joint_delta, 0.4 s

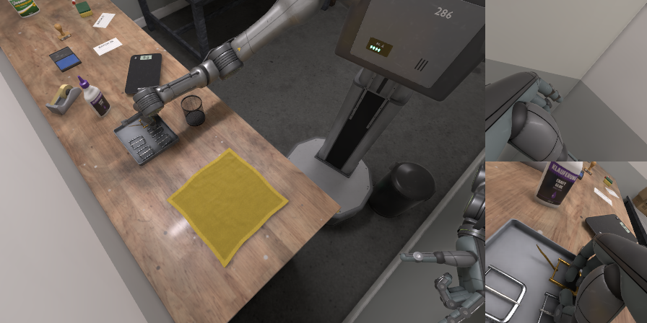R joints 33 37 64 -3 -103 92, 641 -658 4, 1 1 -100, -26 -97 -1, 5, tips 20 40 127, 21 73 130, 7 52 89, -12 48 79, -25 47 71. L joints 4 28 129 6 -51 100, 637 336 220, 77 -58 -27, -62 -78 -8, 83, tips 18 13 147, 18 -124 148, 7 -52 88, -12 -48 79, -26 -46 71. Torso joints 847. Camera 897 51 846, -37 -31 -88, -62 78 -2

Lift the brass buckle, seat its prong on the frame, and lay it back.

R498501493499507500495t501503502i500492499m500501500r500500499l500500501 L501499500500498499501t500500500i501500500m500500501r501500500l500500500
